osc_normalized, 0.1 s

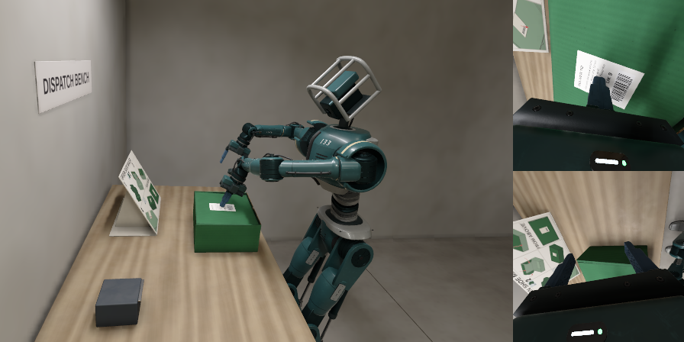R 396 -442 237, 41 -1 -91, -91 2 -41, 90. L 462 -158 138, 42 0 -91, -91 2 -42, 0. Base. Camera 677 1237 733, -24 -93 -29, -97 21 10

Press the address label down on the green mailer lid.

[0.000, 0.000, 0.000, 0.000, 0.000, 0.000, -0.64, 0.085, -0.005, -0.002, 0.000, 0.000, 0.000, 1.00, 0.000, 0.000, 0.000]
